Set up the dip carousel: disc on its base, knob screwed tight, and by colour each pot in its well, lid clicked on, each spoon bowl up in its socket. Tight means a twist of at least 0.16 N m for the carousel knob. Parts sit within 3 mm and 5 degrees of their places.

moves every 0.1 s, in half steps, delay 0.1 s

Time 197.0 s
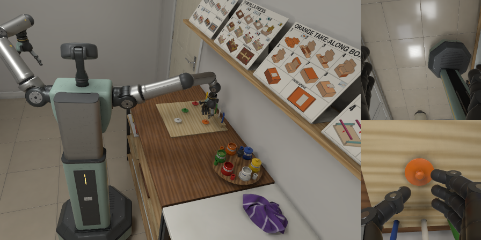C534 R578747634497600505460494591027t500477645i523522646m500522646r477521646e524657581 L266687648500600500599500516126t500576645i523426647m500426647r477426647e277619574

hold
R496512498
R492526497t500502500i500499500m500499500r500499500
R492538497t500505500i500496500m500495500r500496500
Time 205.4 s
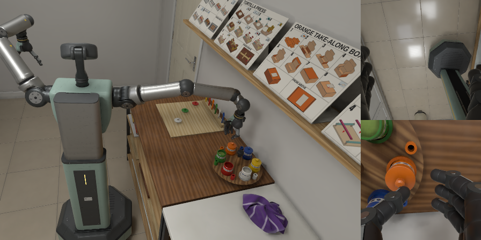C534 R603729561495599509460490591032t500476645i523522647m500526647r477522647e524656563 L266688648500600500599500516126t500576645i523426647m500426647r477426647e277619574

R440494588m500497500
R442498588500500500500
R444498588m500498500
R442498590
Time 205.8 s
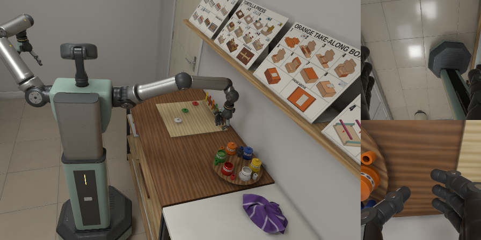C534 R591728581495600508460491591028t500477645i523522647m500523647r477522647e519646558 L266688648500600500599500516126t500576645i523426647m500426647r477426647e277619574

R442498590
R444498588
R442498588502500500500e493484513
R442498588e492482521
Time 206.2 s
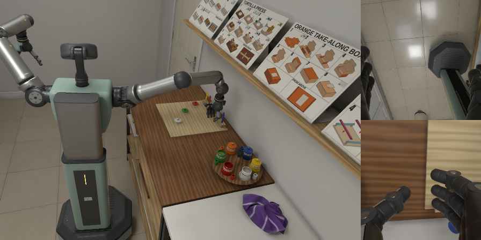C534 R579728601496600508460491591027t500477645i523522647m500521647r477522647e517644556 L266688648500600500599500516126t500576645i523426647m500426647r477426647e277619574

R442498586500500500500e500496526
R442498590
R444498588
R444498586e498492544
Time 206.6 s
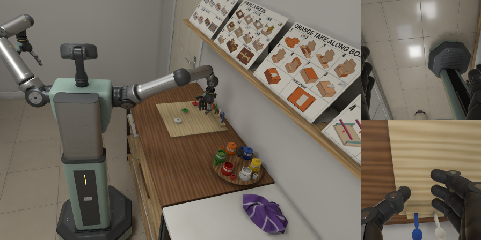C534 R566728621496600507460492591027t500477645i523522647m500521647r477522647e517642562 L266688648500600500599500516126t500576645i523426647m500426647r477426647e277619574

R442500588500498500500e495488553
R442498586
R442500588
R444506586
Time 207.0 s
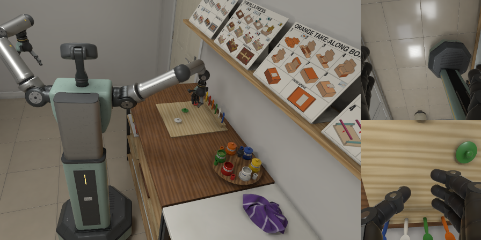C534 R554728640496600506459493591027t500477645i523522647m500521647r477522647e517641573 L266688648500600500599500516126t500576645i523426647m500426647r477426647e277619574

R445518583
R449534579
R460554562500500500500
R470566545
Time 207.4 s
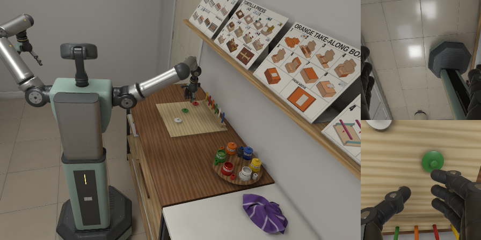C534 R543733659496600506459493591027t500477645i523522647m500521647r477522647e517645586 L266688648500600500599500516126t500576645i523426647m500426647r477426647e277619574

R482562524
R494546505
R498522498
R498506496
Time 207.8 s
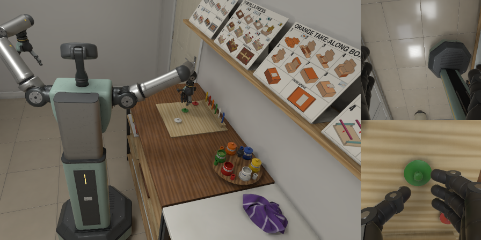C534 R539746666496600506459493591027t500477645i523522647m500521647r477522647e519652592 L266688648500600500599500516126t500576645i523426647m500426647r477426647e277619574

hold
hold
R500510498
R500526496t500503500i500498500m500498500r500498500
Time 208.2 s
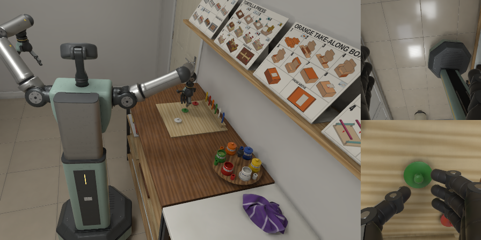C534 R539747666496600506459493591027t500477645i523522647m500521647r477522647e520653592 L266688648501600500599499516126t500576645i523426647m500426647r477426647e277619574

R500540496500500498500t500506500i500495500m500495500r500495500
R500544496t500506500i500495500m500495500r500495500
R498534496t500506500i500495500m500495500r500495500
R498522496t500506500i500495500m500495500r500495500
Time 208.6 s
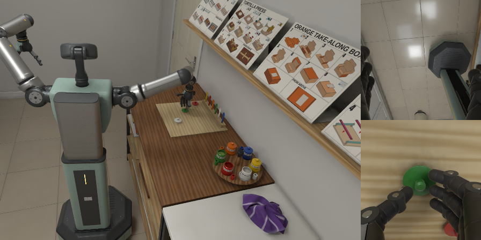C534 R539755666497600506459494591019t500481645i523518647m500518647r477518647e521657593 L266688648500600500599499516126t500576645i523426647m500426647r477426647e277619574

R498508498t500506500i500495500m500495500r500495500
Rt500500499i500495500m500499500r500495500
Rt500500499i500495500r500494500
Ri500495500r500494500
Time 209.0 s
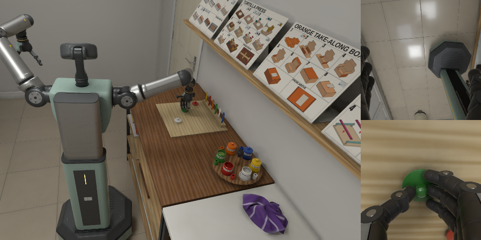C534 R539758666497600506459494591014t500484646i523512647m500516648r477512647e522659594 L266688648501600500599499516126t500576645i523426647m500426647r477426647e277619574

Ri500494500r500494500
Ri500494500r500495500
Rt500504499i500499499m500496499r500499499
Rt500508497i500499498m500495498r500499498
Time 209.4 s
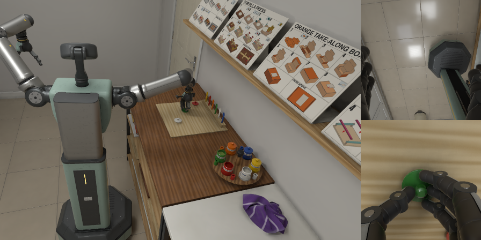C534 R539758666497600506459494591014t500484645i523506647m500516647r477506647e522659594 L266688648501600500599499516126t500576645i523426647m500426647r477426647e277619574

Rt500510496i500499498m500493498r500498498
hold
Ri500499499m500492497r500498499
hold
R500494496i500499500
R500478496e492484503
